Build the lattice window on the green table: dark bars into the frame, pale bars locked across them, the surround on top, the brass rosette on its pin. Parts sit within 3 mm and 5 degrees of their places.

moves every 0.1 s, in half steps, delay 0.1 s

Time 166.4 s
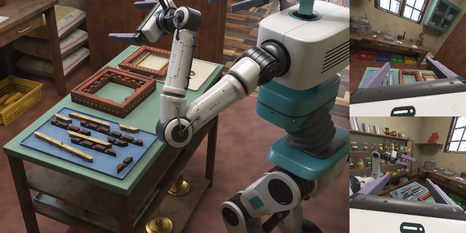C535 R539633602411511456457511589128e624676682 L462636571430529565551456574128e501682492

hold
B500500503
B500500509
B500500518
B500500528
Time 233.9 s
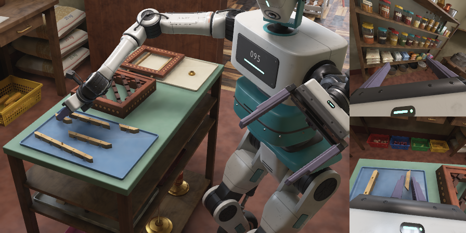C535 R398739590441573535551500586024e480659621 L542636412418529451443456570128e630682427

hold
hold
R500500500500500500476
hold
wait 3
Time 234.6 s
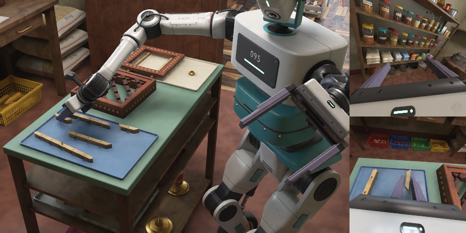C535 R398739590441573535551500586014e480659620 L542636412418529451443456570128e630682427

hold
R500498500
R500488500
R500474500
R500462500
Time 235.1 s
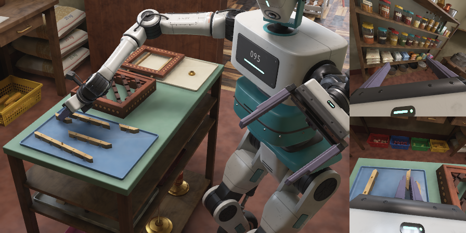C535 R398737590441573535551500586013e480658621 L542636412418529451443456570128e630682427

R502454501
R509444504501496498500e504466526
R519438510500490500500e512464544
R540444523500482500500e526468576
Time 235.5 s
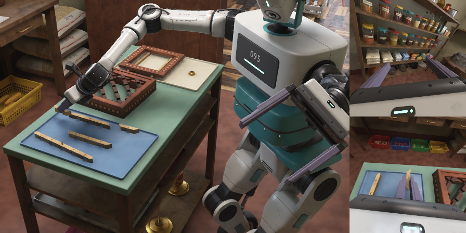C535 R399726591440573533549500587013e482651628 L542636412418529451443456570128e630682427

R560456532500472500500e542476600
R570472534501466498500
R573486533501466498500
R574496536500466500500
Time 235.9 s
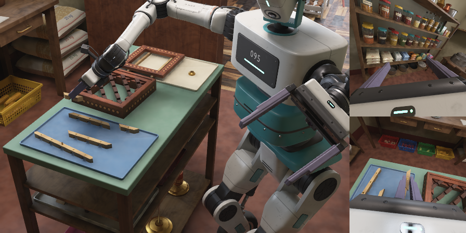C535 R413717597434573520529500596013e493648650 L543636412418529451443456570128e630682427

R574502536500466500500
R575502534500464500500
R575504534501464498500
R577506535501466498500
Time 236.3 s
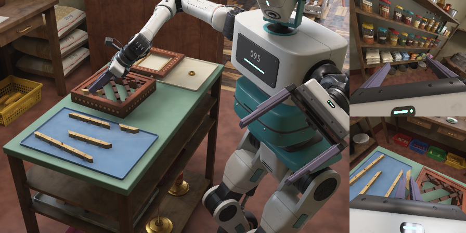C535 R429717605431573501502500600013e514653670 L542636412418529451443456570128e630682427

R575512534500466500500
R569522531500468500500e618526544
R560530528500472500500
R538532518498482499500
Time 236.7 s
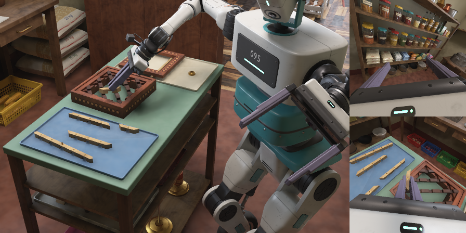C535 R445721612433572485478500597013e540658680 L543636412418529451443456570128e630682427

R519532510501492498500
R507520503
hold
hold
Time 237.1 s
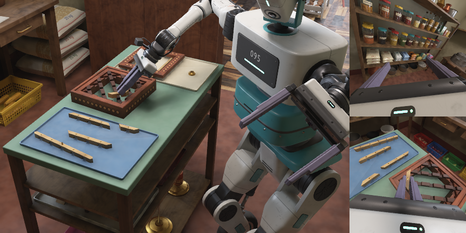C535 R449726614434573481472500596013e543658681 L542636412418529451443456570128e630682427

hold
R498506504
R498512506498498499500
R498514504
R501514503
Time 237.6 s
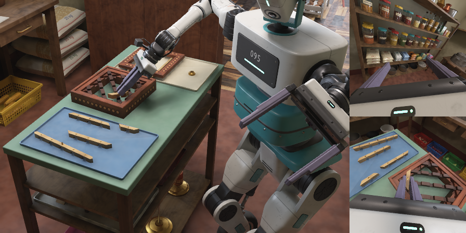C535 R449727614435573480471501596013e543658681 L542636412418529451443456570128e630682427

R501512498
R500512494
R502512496
R500512500
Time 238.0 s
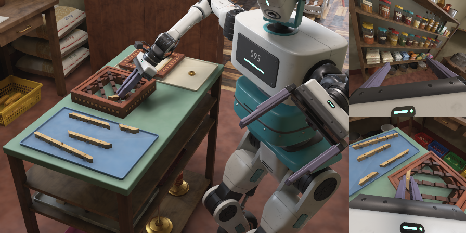C535 R449730614435573479471501596013e541658680 L542636412418529451443456570128e630682427

R500516500
R500516500
R500510500
hold
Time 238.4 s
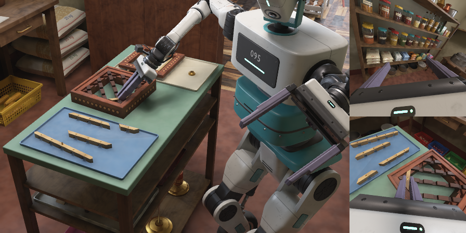C535 R449733614434572480471500596013e541658680 L543636412418529451443456570128e630682427

hold
R498502499500500500500
hold
hold
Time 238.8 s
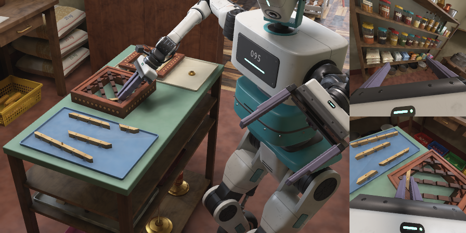C535 R449733614434572480471500596013e541658680 L543636412418529451443456570128e630682427

hold
R500500500
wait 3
R500500500500500500510
R500500500500500500505
hold
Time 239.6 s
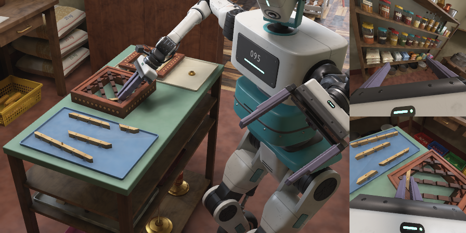C535 R449733614434572480471500596013e541658680 L542636412418529451443456570128e630682427

hold
hold
R500496500
R500488500501500498500
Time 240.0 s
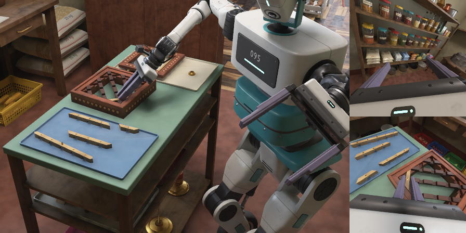C535 R449732614434572480471500596018e541658680 L542636412418529451443456570128e630682427

R500474500
R500462500
R494462484498506499500
R485470459498514499500
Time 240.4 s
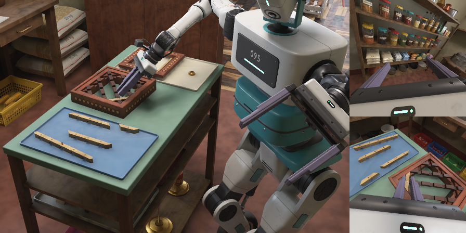C535 R449725613434573481473501596018e541657680 L543636412418529451443456570128e630682427

R474480433500524500500
R470488416502532501500
R467494408502534501500
R468498406500536500500
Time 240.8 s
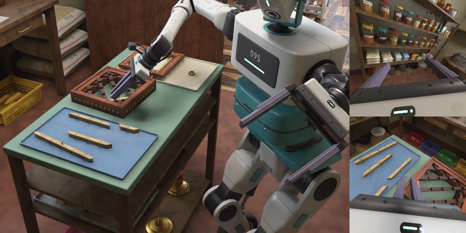C535 R443722595432573496494500600018e510652667 L542636412418529451443456570128e630682427

R471500405500536500500
R470498402500534500500
R471502403498534499500
R471508403498534499500
